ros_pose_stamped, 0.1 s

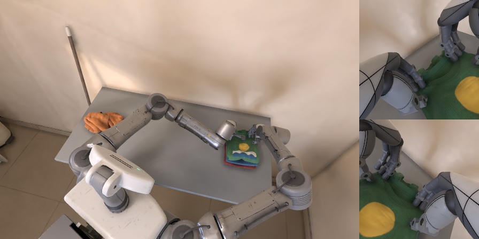R 778 -230 69, -5 10 -99, 76 65 3, 26, tips 15 29 134, 25 71 135, 6 71 135, -11 73 131. L 725 -120 67, 6 -9 -99, -96 -28 -3, 15, tips 16 -37 132, 25 -67 134, 6 -69 134, -11 -67 131. Base. Camera -16 -277 1104, 51 35 -79, 58 -82 1
right_pose: {position: {x: 0.7782, y: -0.2302, z: 0.0687}, orientation: {x: -0.419, y: -0.906, z: -0.036, w: 0.043}}
right_gripper: {position: 0.0257}
right_thumb: {thumb_x: 0.0151, thumb_y: 0.0294, thumb_z: 0.1343}
right_index: {index_x: 0.0250, index_y: 0.0711, index_z: 0.1353}
right_middle: {middle_x: 0.0065, middle_y: 0.0714, middle_z: 0.1351}
right_ring: {ring_x: -0.0111, ring_y: 0.0726, ring_z: 0.1314}
left_pose: {position: {x: 0.7247, y: -0.1201, z: 0.0674}, orientation: {x: 0.799, y: -0.599, z: 0.053, w: 0.019}}
left_gripper: {position: 0.0148}
left_thumb: {thumb_x: 0.0165, thumb_y: -0.0368, thumb_z: 0.1323}
left_index: {index_x: 0.0247, index_y: -0.0667, index_z: 0.1343}
left_middle: {middle_x: 0.0065, middle_y: -0.0689, middle_z: 0.1341}
left_ring: {ring_x: -0.0112, ring_y: -0.0669, ring_z: 0.1310}
base: {forward: 0.0000, left: 0.0000, turn_left: 0.000}

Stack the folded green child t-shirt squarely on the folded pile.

right_pose: {position: {x: 0.7815, y: -0.2285, z: 0.0666}, orientation: {x: -0.419, y: -0.906, z: -0.036, w: 0.042}}
right_gripper: {position: 0.0253}
right_thumb: {thumb_x: 0.0150, thumb_y: 0.0299, thumb_z: 0.1343}
right_index: {index_x: 0.0250, index_y: 0.0712, index_z: 0.1353}
right_middle: {middle_x: 0.0065, middle_y: 0.0721, middle_z: 0.1353}
right_ring: {ring_x: -0.0111, ring_y: 0.0725, ring_z: 0.1314}
left_pose: {position: {x: 0.7278, y: -0.1180, z: 0.0669}, orientation: {x: 0.799, y: -0.599, z: 0.053, w: 0.019}}
left_gripper: {position: 0.0147}
left_thumb: {thumb_x: 0.0154, thumb_y: -0.0360, thumb_z: 0.1329}
left_index: {index_x: 0.0247, index_y: -0.0663, index_z: 0.1342}
left_middle: {middle_x: 0.0065, middle_y: -0.0686, middle_z: 0.1341}
left_ring: {ring_x: -0.0112, ring_y: -0.0650, ring_z: 0.1310}
base: {forward: 0.0002, left: -0.0001, turn_left: 0.000}
